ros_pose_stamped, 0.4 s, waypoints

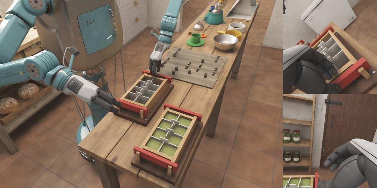R 558 -341 1059, 37 51 -78, 92 -29 24, 30, tips 15 24 124, 24 70 125, 6 69 125. L 414 72 893, 1 -4 -100, -19 98 -4, 19, tips 14 -30 125, 24 -63 125, 7 -64 125. Base. Camera 939 -640 1479, -51 58 -63, 78 62 -6
right_pose: {position: {x: 0.5581, y: -0.3409, z: 1.0591}, orientation: {x: -0.736, y: -0.588, z: -0.322, w: 0.091}}
right_gripper: {position: 0.0304}
right_thumb: {thumb_x: 0.0149, thumb_y: 0.0241, thumb_z: 0.1241}
right_index: {index_x: 0.0235, index_y: 0.0696, index_z: 0.1251}
right_middle: {middle_x: 0.0061, middle_y: 0.0694, middle_z: 0.1252}
left_pose: {position: {x: 0.4145, y: 0.0716, z: 0.8926}, orientation: {x: -0.096, y: 0.995, z: -0.018, w: 0.002}}
left_gripper: {position: 0.0189}
left_thumb: {thumb_x: 0.0145, thumb_y: -0.0296, thumb_z: 0.1248}
left_index: {index_x: 0.0242, index_y: -0.0633, index_z: 0.1254}
left_middle: {middle_x: 0.0067, middle_y: -0.0637, middle_z: 0.1254}
base: {forward: 0.0000, left: 0.0000, turn_left: 0.000}

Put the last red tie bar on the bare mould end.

right_pose: {position: {x: 0.5583, y: -0.3411, z: 1.0590}, orientation: {x: -0.735, y: -0.587, z: -0.325, w: 0.098}}
right_gripper: {position: 0.0301}
right_thumb: {thumb_x: 0.0150, thumb_y: 0.0247, thumb_z: 0.1241}
right_middle: {middle_x: 0.0060, middle_y: 0.0695, middle_z: 0.1251}
left_pose: {position: {x: 0.4143, y: 0.0716, z: 0.9406}, orientation: {x: -0.091, y: 0.996, z: -0.016, w: 0.002}}
left_gripper: {position: 0.0191}
left_thumb: {thumb_x: 0.0146, thumb_y: -0.0295, thumb_z: 0.1248}
left_index: {index_x: 0.0242, index_y: -0.0642, index_z: 0.1254}
left_middle: {middle_x: 0.0067, middle_y: -0.0634, middle_z: 0.1255}
base: {forward: -0.0004, left: -0.0001, turn_left: 0.000}
